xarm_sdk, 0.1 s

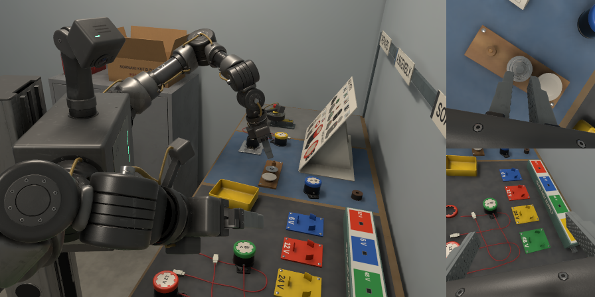R 350 -393 289, 58 61 -54, 81 -45 37, 110. L 570 259 85, 37 0 -93, 1 -100 0, 19. Base. Camera 301 -847 633, 9 90 -43, 100 -8 4
right.set_servo_cartesian([349.7, -392.6, 288.6, 146.0, -48.9, 88.1])
right.set_gripper_position(850)
left.set_servo_cartesian([570.1, 258.7, 84.9, 179.8, -21.7, 0.4])
left.set_gripper_position(151)
base.move(0.0, 0.0, 0.0)

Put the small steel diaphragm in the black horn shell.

right.set_servo_cartesian([349.5, -393.2, 288.6, 145.9, -49.0, 88.2])
left.set_servo_cartesian([569.7, 258.7, 85.3, 179.7, -21.8, 0.5])
base.move(0.1, 0.0, 0.0)
